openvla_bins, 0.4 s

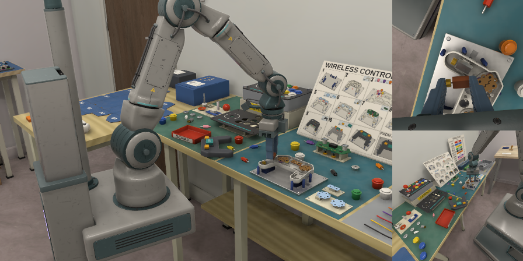R 237 69 1330, 6 93 37, 45 -35 82, 33. Base. Camera 649, -5 -93 -37

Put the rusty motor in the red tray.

81 108 185 126 87 112 46 128 128 128
